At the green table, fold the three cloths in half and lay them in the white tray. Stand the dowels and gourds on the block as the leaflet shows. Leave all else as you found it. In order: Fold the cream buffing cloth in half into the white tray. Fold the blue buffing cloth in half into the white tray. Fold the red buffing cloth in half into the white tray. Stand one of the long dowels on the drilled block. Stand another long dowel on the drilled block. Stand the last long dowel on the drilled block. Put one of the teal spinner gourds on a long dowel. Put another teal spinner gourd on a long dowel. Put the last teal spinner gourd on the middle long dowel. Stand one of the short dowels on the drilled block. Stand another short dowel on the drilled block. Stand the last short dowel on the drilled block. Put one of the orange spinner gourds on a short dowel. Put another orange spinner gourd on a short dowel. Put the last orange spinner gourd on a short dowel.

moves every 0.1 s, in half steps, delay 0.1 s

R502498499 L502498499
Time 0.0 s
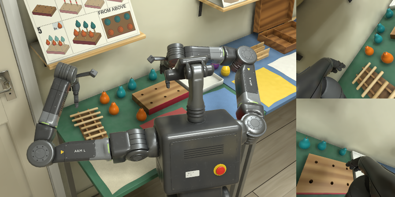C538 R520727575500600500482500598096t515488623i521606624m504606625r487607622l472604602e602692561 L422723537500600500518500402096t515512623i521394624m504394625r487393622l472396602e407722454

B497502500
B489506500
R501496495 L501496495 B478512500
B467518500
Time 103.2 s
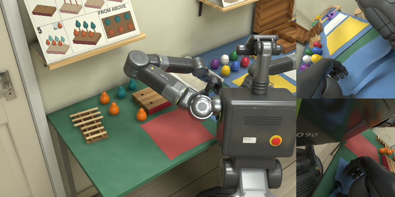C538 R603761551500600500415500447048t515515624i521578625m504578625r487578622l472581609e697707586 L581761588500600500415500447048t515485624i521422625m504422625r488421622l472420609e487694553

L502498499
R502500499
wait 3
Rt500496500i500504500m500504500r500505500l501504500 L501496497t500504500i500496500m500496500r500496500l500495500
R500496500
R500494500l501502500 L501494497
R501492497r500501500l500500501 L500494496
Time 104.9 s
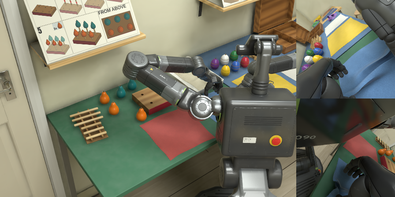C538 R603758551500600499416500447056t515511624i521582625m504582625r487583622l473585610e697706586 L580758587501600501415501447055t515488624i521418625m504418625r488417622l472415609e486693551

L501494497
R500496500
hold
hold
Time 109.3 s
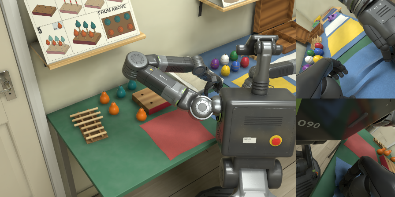C538 R603765552493600496416492447000t515536622i520541622m504546625r487547621l473549609e701714585 L580757587501600501415501447055t515488624i521418625m504418625r488417622l472415609e486693551

Rt505532484
Ri498485491
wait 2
R500500500
R500498500
R500494500501500497500
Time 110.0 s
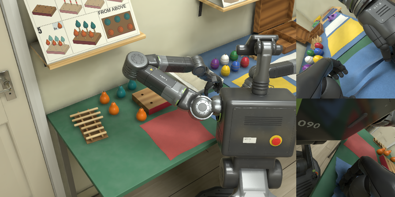C538 R603765552493600496416492447000t514538622i521543623m504547625r487547621l473549609e701714585 L580757587501600501415501447055t515488624i521418625m504418625r488417622l472415609e486693551

R499490498
R499486498502500496500 L501496497
R501486497
R502484499502500496500
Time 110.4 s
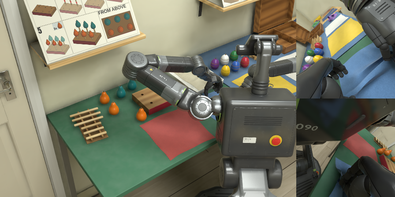C538 R603763553495600497415494447000t512542621i521544623m504546624r487547621l473549609e700712586 L580757587501600501415501447055t515488624i521418625m504418625r488417622l472415609e486693551

R502484499
R499484498502500496500m501491495
R499486498i497482490
R500488500
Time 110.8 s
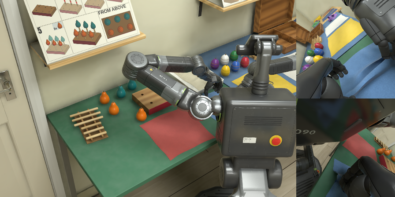C538 R603760553498600498415497447000t513542621i521545624m504546625r487547621l473549609e698709586 L580757587501600501415501447055t515488624i521418625m504418625r488417622l472415609e486693551

R502490499502500499500
Ri498485491m500494494r500504500l500504500 L502498499
Rt507527485
Rt506524488i498487492m501495495
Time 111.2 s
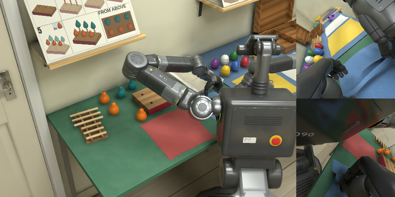C538 R603759553498600499415498447000t512543621i521546624m503546624r487549621l473551609e698708586 L580757587501600501415501447055t515488624i521418625m504418625r488417622l472415609e486693551

Rt505514493i500491495m501497498
Rt503506497i500495498m501499499
Rt502501499i499498499m499500500r500501501l499501500 Lt500495500i500503500m500503500r500503500l501503500
R501494497t500490502i498510503m500510502r500510502l498509502 L498500497t500494500i500505500m500505500r500505500l501504500
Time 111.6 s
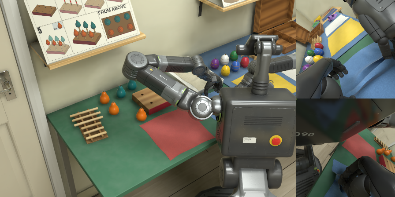C538 R603759553498600499415498447000t514545620i524546624m503549624r487551621l473553609e698708586 L580757587501600501415501447055t515488624i521418625m504418625r488417622l472415609e486693551

R502492496t500474504i500526504m498521503r500523502l498520502 L495504496t500494500m500505500r500505500l500504500
R502490496t500465504i502535503m499532502r500527500l501528500 L494506494502498499500t500499500i500501500m500501500r500505500l500505500
R504488495t500471502i500526501m500523500r500524499l501523499 L493508495t501489499i499506500m500502500r500503500
R504486495i499517498m501514498l501514498 L493510495502498499500t500499500i500502500l500501500
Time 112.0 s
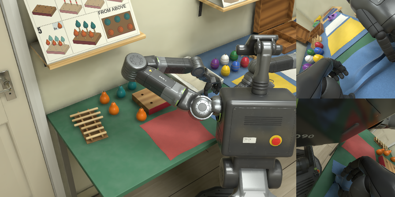C538 R603757552498600499415498447041t513518624i524574628m502574627r487575623l471576611e698707586 L579758586501600501416502446045t515483624i521422625m504423625r488423622l473421610e485694550

R504486495499500498500t501495500m501508499r500507499l501507499 L495512496502498499500t500491499i500505500m500504500l500501500
R502486496i498504499m501505499 L498514497t499504500i500499500m500501500
R502486496e501488497 L501514497
R502486496 L501514497t500505501
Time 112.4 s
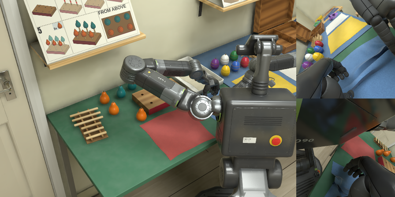C538 R603755552499600499415499447061t514508624i522585626m504584626r487585622l473587610e698706585 L578761586502600502416503445037t515478624i521426625m504425625r488424622l473422610e483697549

R504486495t501501501i499499500 L501514497
R504486495 L502512499
R504486495 L502512499
R502490496 L502510499
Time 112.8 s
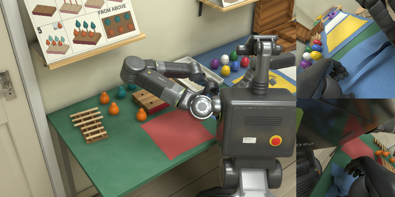C538 R604752551499600499415499447060t515509625i521584626m504585625r487585622l473587610e698704585 L578765586502600502416503445042t515481624i521425625m504425625r488424622l473422610e483698550

R502492496 L501506497
hold
R502498499
hold
hold
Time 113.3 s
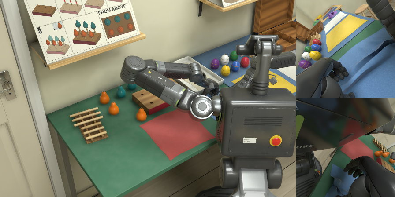C538 R604751551499600499415499447060t515509625i521584626m504585625r487585622l473587610e699703584 L578765586502600502416502445042t515481624i521425625m504425625r488424622l473422610e483698550

Lt501501500l500499500
Lt501508500i500494500m500494500r500494500l500494500
Lt501515500i500488500m500488500r500488500l500488500
Lt501523499i500484500m500484500r500484500l500486498
Lt501532498i500482500m500482500r500483500l500486496
L498504497t501536495i500484500m500483500r500483500l500487494
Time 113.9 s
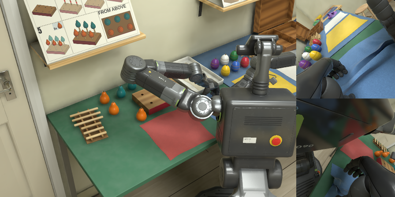C538 R604751551499600499415499447060t515509625i521584626m504585625r487585622l473587610e699703584 L578765586502600502416503445057t515486624i521414625m504414625r488413622l472411609e484698550

Lt501532492
Lt501518493i500495500
Lt500499500m500494500
L502500499498498501500t500489505m500494500l500499500
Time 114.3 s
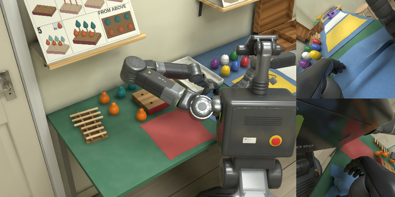C538 R604751551499600499415499447060t515509625i521584626m504585625r487585622l473587610e699703584 L577766586502600502416503445096t516523618i521398625m504401625r488397622l472398603e483698550

Lt499487506m500494500
Lt500491504m500493500
Lt499496502m500498500r500501500
Lt499491503i500503501m500503500r500506500l500504502
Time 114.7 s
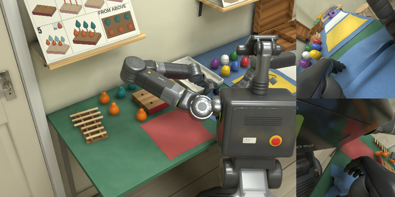C538 R604751551499600499415499447060t515509625i521584626m504585625r487585622l473587610e699703584 L577766586502600502417503445096t516513623i521397625m504397626r488396622l472397603e483698550

Lt499483504i500507502m500506500l500505503
Lt500477505i500511503m500509500r500507500l500506503
Lt500484503i500506501m500507500
Lt500490502i500502500m500503500
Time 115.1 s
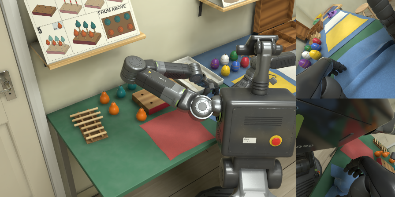C538 R604751551499600499415499447060t515509625i521584626m504585625r487585622l473587610e699703584 L577766586501600501417502445088t515507625i521404627m504403626r488404622l472403606e484698550

Lt500495501i500499499r500502500l500501500
Lt500497501m499500500r500503500l500501501
Lt500498501
Lt500498500i500499499
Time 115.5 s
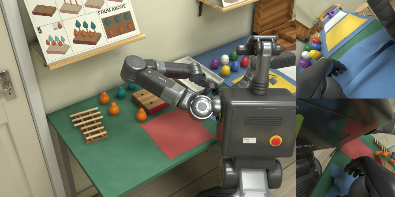C538 R604751551499600499415499447060t515509625i521584626m504585625r487585622l473587610e699703584 L578766586501600501417502445086t515505625i521404626m504405625r488407622l473407608e484698551

L502502499t500499500i500498499m500499500
hold
Li500499500r500501500l500501500
Lm501500500
L500498500500498500500t500499500
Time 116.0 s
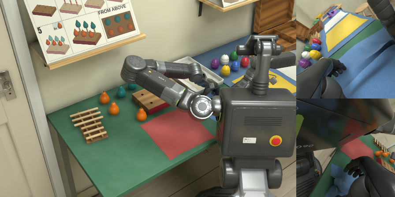C538 R604751551499600499415499447060t515509625i521584626m504585625r487585622l473587610e699703584 L578766586501600501417502445088t515507624i521402625m504405625r488408622l472406607e484698551

L501492502500494500500
L501490502500492500500
Lt500501500i500497500m499494500r500490500l500493497
Lt500504499i500495499m499491500r500488500l500491496
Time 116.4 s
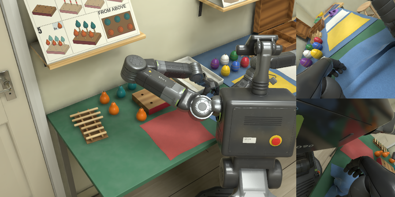C538 R604751551499600499415499447060t515509625i521584626m504585625r487585622l473587610e699703584 L578765586501600501419501442087t515506625i521402626m505405625r488408622l472407607e484697551

hold
Lm500496500l500496498
L502498499i500499500
hold
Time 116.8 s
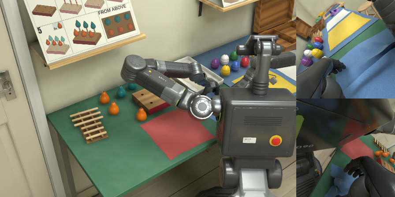C538 R604751551499600499415499447060t515509625i521584626m504585625r487585622l473587610e699703584 L578765586501600501419501441096t515509624i521397625m504397625r488397622l472398603e484697550

Lt500494501i500505501m500503500r500502500l500499500
Lt500489501i500511501m500508500r500508500l500503502
L502498499500498500500t500486501i500513500m500512500r500511500l500507504
L502496499t500489500i500510500m500512500r500511500e499508503
L502496499500498500500t500490500i500510500m500512500r500511500l500509504e499508503
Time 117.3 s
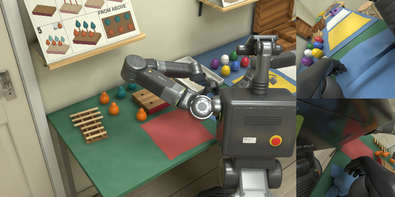C538 R604751551499600499415499447060t515509625i521584626m504585625r487585622l473587610e699703584 L578765586501600501419501441075t515497625i521409626m504406625r488406622l472402606e484697551

L502496499t500489500i500511500m500512500r500511500l501510503e501502502
L502496499500498500500t500488500i500510500m500512500r500511500l501510502
L502494499t500490500i500511500m500512500r500512500l500511501
L502494499500498500500t500491500i500505500m500505500r500511500l500511500
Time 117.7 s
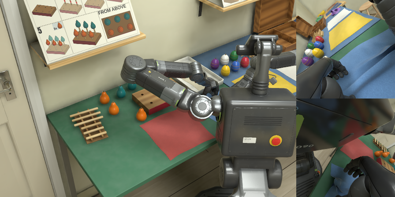C538 R604751551499600499415499447060t515509625i521584626m504585625r487585622l473587610e699703584 L578764587501600500420501440049t515485625i521421626m504421626r488419622l473414609e484698551

L503494501t500498500i500506500m500505500r500505500l500510500
L503496501500498500500t500497500m500504500r500504500l500504500
Lt501497499i500504499m500502499r500505500l500505500
L502496499500498500500t501487497i500508498m500504499r500507500l500507500
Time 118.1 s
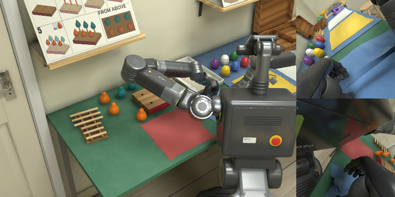C538 R604751551499600499415499447060t515509625i521584626m504585625r487585622l473587610e699703584 L578764587502600500421501439036t515479625i521428626m504428625r488427622l473425609e484697551

Lt500499500i500500499m500501500r500500499l500501500
Li500498501r500497500
Li500496501r500496500
L502496499500498500500
